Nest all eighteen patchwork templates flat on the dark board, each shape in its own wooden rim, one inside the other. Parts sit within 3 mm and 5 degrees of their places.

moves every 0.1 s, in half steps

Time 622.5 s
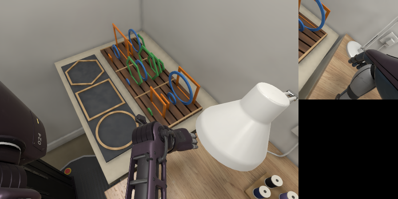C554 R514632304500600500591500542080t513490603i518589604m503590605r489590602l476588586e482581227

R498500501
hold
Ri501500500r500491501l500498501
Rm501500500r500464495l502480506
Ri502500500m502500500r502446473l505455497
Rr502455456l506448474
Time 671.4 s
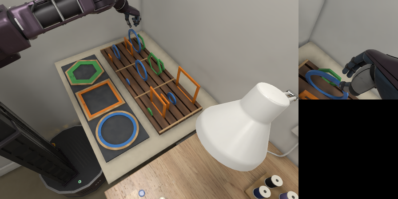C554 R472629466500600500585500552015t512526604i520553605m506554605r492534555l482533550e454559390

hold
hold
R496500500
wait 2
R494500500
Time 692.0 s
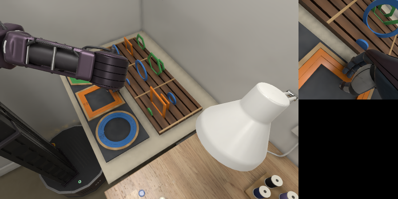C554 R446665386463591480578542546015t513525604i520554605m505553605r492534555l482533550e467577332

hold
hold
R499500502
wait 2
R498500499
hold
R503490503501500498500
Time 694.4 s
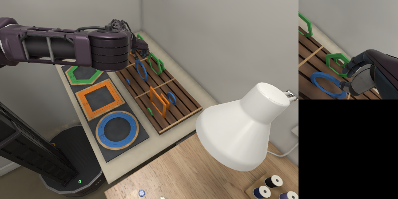C554 R482635411500600500585500552015t513525604i520554605m505553605r492534555l482533550e469565336

hold
hold
R500526500
R500548500t500504500i500495500m500495500
R498546499
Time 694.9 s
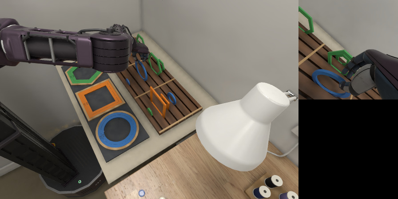C554 R482641411500600500585500552012t513527604i520552605m505551605r492534555l482533550e469567337

R498526499i500495500m500495500
R498510499t500504500i500495500m500495500
Ri500495500m500495500
Rt500504500i500494500m500495500
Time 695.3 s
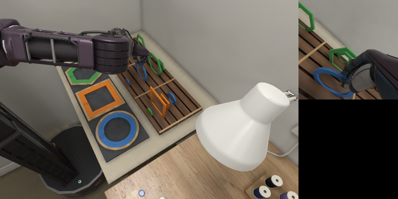C554 R482644411500600500585500552004t513529605i520546606m505546606r492534555l482533550e469569338

R497498501t500502499i499499499m500499499
R497494501t501507498i499498499m500498498r500500499l501500499
R497488501t501512496i498497498m499496497r500500497l501500498
R497470501t502513496i499495498m499495497
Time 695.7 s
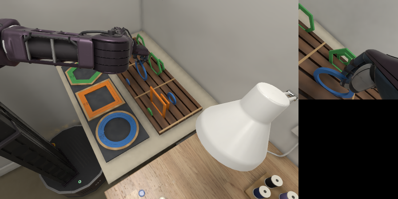C554 R483642411500600500585500552002t513531604i520546606m505546605r492534554l482533549e469569337

R498460499498500499500t501512496i499494498m499494498l501500498
R496468499m500494497r500500498l501500498
Rr500500498
R497496501r500500498l500500498
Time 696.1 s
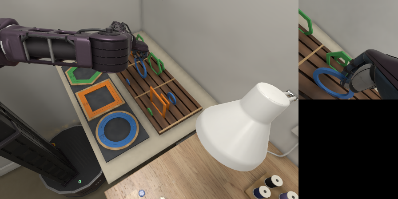C554 R482637410500600500585500552002t513531604i520546606m505546605r492534552l483533547e469566336

hold
Rr500500498l500500498
R496488494
R491472479e499480476
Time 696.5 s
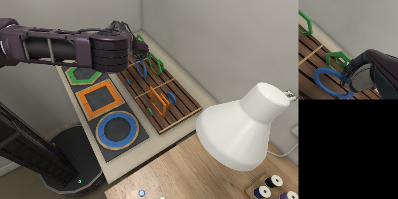C554 R482636410500600500585500552002t513531604i520546606m506546605r492533550l482533545e469566336

R484464453r500501498l500501498
R475468420
R471480399497500507500
R469490391489500517500
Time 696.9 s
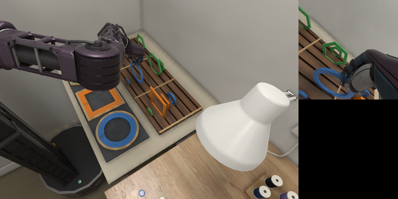C554 R478631394498600499585503552002t513531604i520546606m506546605r492534548l482534543e466563321

R471502392484500526500
R472508395479500531500r500501499l500501500
R473514397478500534500
R473516397477500536500
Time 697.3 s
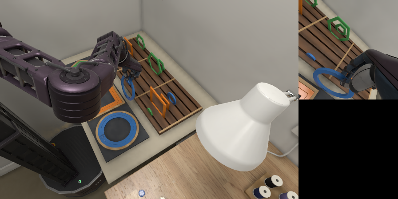C554 R472632373477596486582527550002t513531604i520546606m506546605r492535547l482535543e458564303

R474520396477500536500
R474524395478500534500
R473528397478500534500
R475534398478500534500
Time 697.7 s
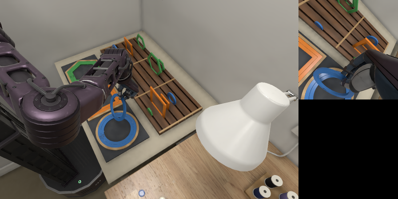C554 R466637351455585473573552545002t513531604i520546606m506546605r492535547l482535543e449566292

R478538414481500531500
R484538436484500526500
R489530461489500517500
hold
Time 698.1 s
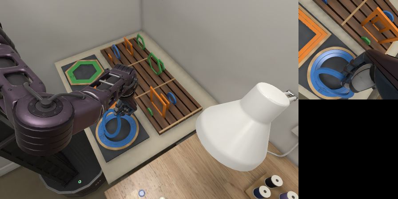C554 R463643339443575466564566539002t513531604i520546606m506546605r492535547l482535543e447567289

hold
hold
R503514503498498499500
R507528505
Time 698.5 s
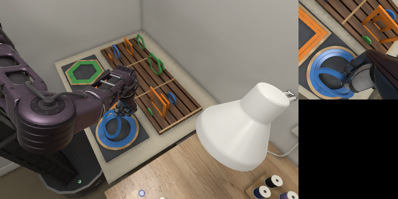C554 R463644339443574465563567539002t513531604i520546606m506546605r492535547l482535543e447567290

R507532505
R504526506
R511534511
R521544517
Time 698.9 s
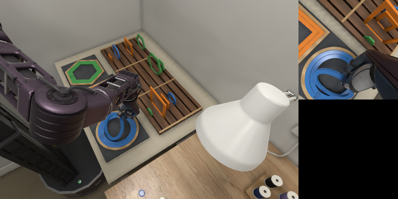C554 R465652340443574465563567539002t513531604i520546606m506546605r492535547l482535543e451567294

R523552518
R518552514t501509497i499495498m499496498r500501500
R510546508t500503499i500498499m500498499
R505536504t500498500i500500499m500500499r500499500
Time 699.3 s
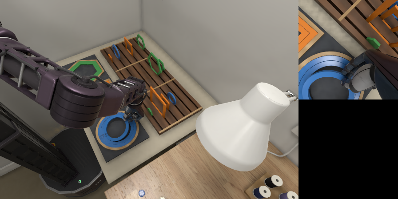C554 R469661343443574465563567539002t513532604i521547606m505548606r492536547l482535543e457569303

R501522503505500493500t500495500i500502499m500502499r500499500
R498512499509500488500t500494501i500504500m500503499
R496506499513500477500t500494500i500506500m500505499r500500503l500499501
R498504499518500470500t500494501i499505500r500499503l500498504
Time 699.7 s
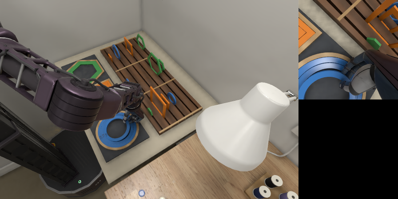C554 R469665343451582469569558543014t512525604i521552606m506552605r492535549l482534544e456570301

R499500502521500467500t500499500i499502500r500499506l500499503
R500498504521500467500
R497498503515500478500l500500501
R496500500509500488500r500500502l500500501
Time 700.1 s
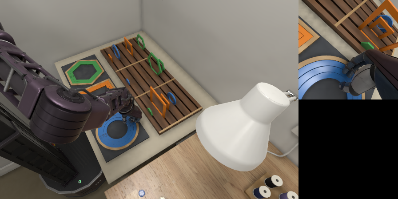C554 R470665343466592479578540549016t512525604i520553606m506554605r492534553l482534546e452569295

R493502497
R489502496r500500502l500500501
R491500496l501499503
hold
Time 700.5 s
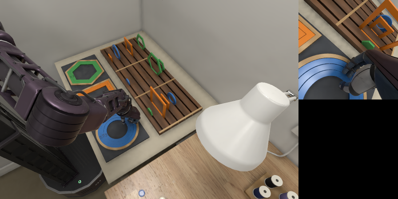C554 R469666342468593481578538549016t512525604i520553606m506554605r492534555l482533549e451568294

hold
hold
R508484507502500494500
R518466514507500488500
R534444522512502481500
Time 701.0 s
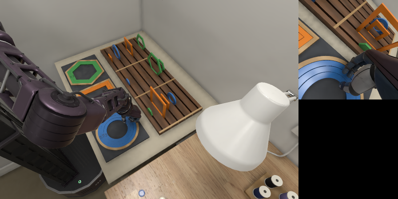C554 R471663344471594483580534550016t512525604i520553606m506554605r492534556l482532550e449568292

R545432528514502475500e485484479
R555426534515500472500e485484483
R559430536515500472500e489490489
R564432540517500472500e492498493
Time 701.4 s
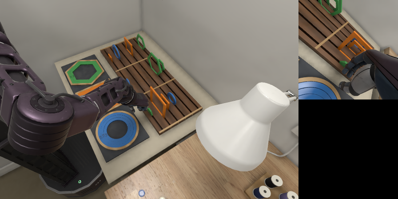C554 R481649350488599492584514552016t512525604i520553606m506554605r492534556l482532550e446565289

R566434541516500474500
R568438541511500483500
R568444541
R557466535
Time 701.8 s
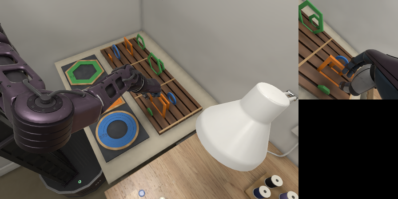C554 R495637358500600500585500552016t512525604i520553606m506554605r492534556l482532550e448565291

R541486527
R520498514
hold
hold
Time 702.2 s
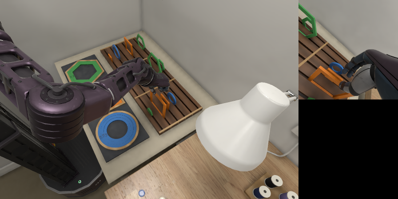C554 R501635361500600500585500552016t512525604i520553606m506554605r492534556l482532550e451565294

hold
R500526500
R502548501t500505500i500494499m499496500
R500546500
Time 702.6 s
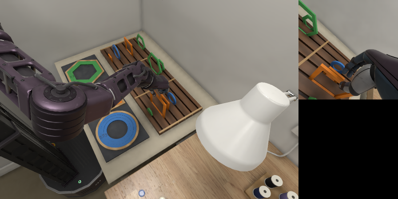C554 R501640361500600500585500552014t512526604i520552606m506553605r492534556l482532550e452566296

R499526502i500494500m500496500
R497510501t500504500i500496500m500496500
Rt500504500i500496500m500496500
Rt500501500i500498500m500496500
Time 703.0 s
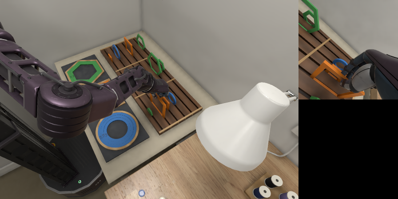C554 R501643361500600500585500552004t512530605i520547606m505548605r492534556l482532550e453567297

Rt500499500i499500500m500496500
R499494502t500503499i499498499m500500499
R499488502t501509498i499496499m500499499r499500499l500501499
R497472501t501514496i499494498m500497498r500500497l500500498
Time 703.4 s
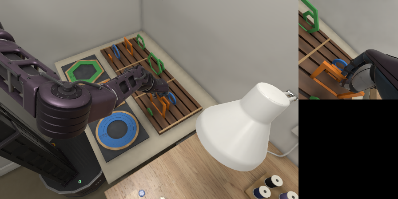C554 R502643361500600500585500552004t512530605i520546606m505547605r492534556l482533550e453566296

R497460501t501514495i499493498m500495498
R497466501i498492497l501500498
R497484501m499494497r500500498l501500498
Rt502512496r500500498
